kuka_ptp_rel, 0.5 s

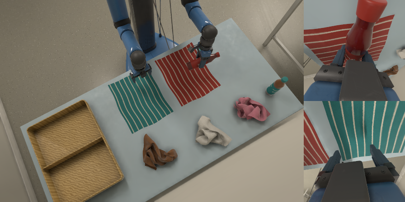R joints 8 -6 120 0 -114 -8, 382 -258 64, 0 0 -100, 0 -100 0, 94. L joints -15 5 109 8 -102 89, 480 80 82, 17 -19 -97, 93 -29 22, 52. Torso joints 694. Base. Camera 934 -428 1318, -29 11 -95, 48 88 -4

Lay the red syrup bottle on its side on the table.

L: PTP_REL {A1 -4.30, A2 1.15, A3 -8.13, A4 10.21, A5 4.51, A6 17.93}
L: GRIP(41.7)
